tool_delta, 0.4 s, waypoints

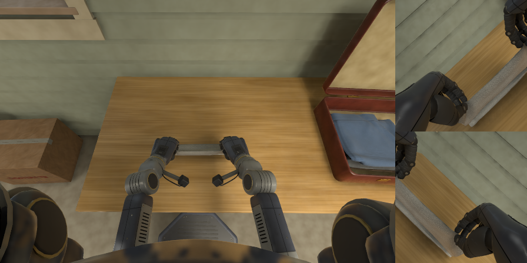R 105 653 291, -8 95 31, -24 -32 92, 0, tips 16 43 122, 22 60 126, 4 58 125, -12 53 122, -28 54 109. L -89 653 289, 8 95 31, -23 32 -92, 0, tips 16 -44 122, 20 -59 125, 4 -54 124, -12 -51 122, -28 -53 109. Base. Head 1 60. Camera 1561, 0 87 50, 100 0 0

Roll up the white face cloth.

R501488506497500500499t502522489i499483494m500492497r500499500l500500500 L502511507503501501500t502480490i500517493m500505497r500500500l500500500 E500499
